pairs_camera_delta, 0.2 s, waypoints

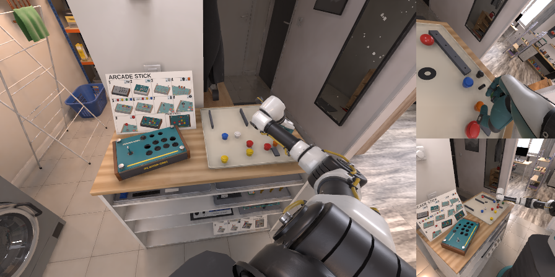R 331 -13 820, -1 73 69, 91 -27 30, 11, tips 17 28 106, 18 66 108, 6 43 74, -10 40 66, -22 39 60. Base. Head -38 42. Camera 611, 1 -73 -69

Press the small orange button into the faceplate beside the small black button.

position x=+1 y=+2 z=+1 rotation rx=+0.0 ry=+0.9 rz=+0.2 grip=-1 thumb thumb_x=+0 thumb_y=+0 thumb_z=+0 middle middle_x=+0 middle_y=+0 middle_z=-1 ring ring_x=+0 ring_y=+1 ring_z=-1 little little_x=+0 little_y=+0 little_z=+0 | base forward=+0 left=+0 turn_left=-0.1 | head pan=+0.1 tilt=+0.0
